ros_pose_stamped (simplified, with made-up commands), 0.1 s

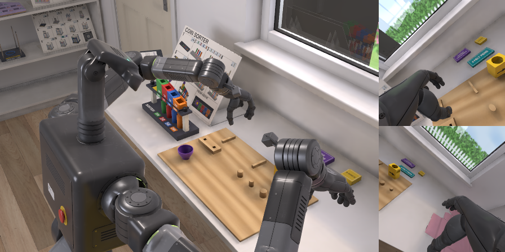R 419 -396 274, 0 0 -100, 100 0 0, 96, tips 15 -12 123, 21 106 124, 4 106 125, -13 107 122, -28 104 102. L 595 120 175, 0 0 -100, -100 0 0, 54, tips 15 -12 124, 23 -81 125, 6 -81 125, -10 -40 66, -22 -39 60. Base. Camera -201 -881 985, 43 72 -55, 85 -53 -3
right_pose: {position: {x: 0.4188, y: -0.3962, z: 0.2736}, orientation: {x: -0.707, y: -0.707, z: 0.000, w: 0.001}}
right_gripper: {position: 0.0960}
right_thumb: {thumb_x: 0.0150, thumb_y: -0.0120, thumb_z: 0.1231}
right_index: {index_x: 0.0211, index_y: 0.1056, index_z: 0.1242}
right_middle: {middle_x: 0.0040, middle_y: 0.1063, middle_z: 0.1253}
right_ring: {ring_x: -0.0125, ring_y: 0.1067, ring_z: 0.1216}
right_little: {little_x: -0.0281, little_y: 0.1044, little_z: 0.1022}
left_pose: {position: {x: 0.5947, y: 0.1204, z: 0.1755}, orientation: {x: -0.708, y: 0.707, z: 0.001, w: 0.000}}
left_gripper: {position: 0.0545}
left_thumb: {thumb_x: 0.0152, thumb_y: -0.0118, thumb_z: 0.1244}
left_index: {index_x: 0.0234, index_y: -0.0814, index_z: 0.1253}
left_middle: {middle_x: 0.0058, middle_y: -0.0812, middle_z: 0.1254}
left_ring: {ring_x: -0.0098, ring_y: -0.0402, ring_z: 0.0660}
left_little: {little_x: -0.0216, little_y: -0.0393, little_z: 0.0595}
base: {forward: 0.0000, left: 0.0000, turn_left: 0.000}

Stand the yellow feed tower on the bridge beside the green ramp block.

right_pose: {position: {x: 0.4187, y: -0.3963, z: 0.2734}, orientation: {x: -0.707, y: -0.707, z: 0.000, w: 0.001}}
left_pose: {position: {x: 0.6051, y: 0.0652, z: 0.1674}, orientation: {x: -0.707, y: 0.707, z: -0.001, w: 0.001}}
left_gripper: {position: 0.0551}
left_thumb: {thumb_x: 0.0153, thumb_y: -0.0119, thumb_z: 0.1244}
left_index: {index_x: 0.0234, index_y: -0.0821, index_z: 0.1252}
left_middle: {middle_x: 0.0058, middle_y: -0.0813, middle_z: 0.1253}
left_ring: {ring_x: -0.0098, ring_y: -0.0404, ring_z: 0.0661}
left_little: {little_x: -0.0215, little_y: -0.0398, little_z: 0.0592}
base: {forward: 0.0000, left: -0.0001, turn_left: 0.000}
